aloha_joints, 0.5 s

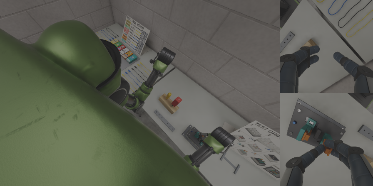R joints 0 -10 123 -26 -91 -129, 420 -253 143, -2 12 -99, -56 82 11, 4, tips 0 -12 146, 12 5 144, -12 15 147. L joints 4 11 129 -23 -105 -157, 492 292 301, 0 0 -100, 77 64 0, 29, tips 0 24 145, 12 -22 146, -12 -23 147. Torso joints 724. Base. Camera 74 46 888, 29 33 -90, 75 -66 0
[0.075, 0.191, 2.260, -0.395, -1.828, -2.741, 0.23, 0.000, 0.024, 0.145, 0.012, -0.022, 0.146, -0.012, -0.023, 0.147, 0.004, -0.171, 2.154, -0.449, -1.586, -2.249, 0.03, 0.000, -0.012, 0.146, 0.012, 0.005, 0.144, -0.012, 0.015, 0.147, 0.724, 0.000, 0.000, 0.000]

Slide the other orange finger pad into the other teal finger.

[0.075, 0.191, 2.260, -0.395, -1.827, -2.741, 0.23, 0.000, 0.024, 0.145, 0.012, -0.023, 0.146, -0.012, -0.023, 0.146, 0.004, -0.170, 2.154, -0.448, -1.586, -2.249, 0.14, 0.000, -0.018, 0.146, 0.012, 0.016, 0.147, -0.012, 0.016, 0.147, 0.724, 0.000, 0.000, 0.000]
